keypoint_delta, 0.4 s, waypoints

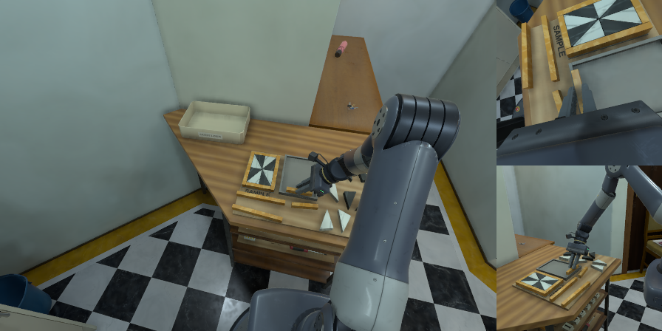R 193 696 487, -57 81 14, 22 -1 97, 13. Base. Camera 751, 0 76 66, 100 0 0

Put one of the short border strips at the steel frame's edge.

R498507498498501483505502513 B500500500
